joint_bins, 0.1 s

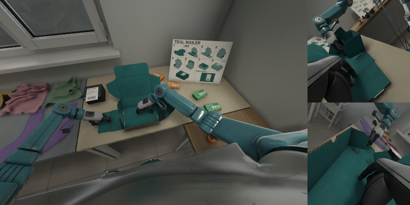R joints 36 12 -41 75 57 -67 -53, 459 -28 16, 1 1 -100, 14 99 1, 54, tips 16 -2 124, 15 90 126, 6 44 70. L joints 32 35 -33 69 88 -74 -88, 443 236 8, 1 -13 -99, 0 99 -13, 37, tips 16 -10 110, 16 -80 110, 6 -44 74. Torso joints 352. Base. Head -13 56. Camera 120 -14 616, 55 -12 -82, -22 -98 0

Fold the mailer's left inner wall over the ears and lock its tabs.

128 128 128 128 128 128 128 102 128 127 127 128 130 127 128 128 127 128 130 129 134 128 127 133 56 128 127 128 128 128 128 128 128 128 128 128 128 128 128 128
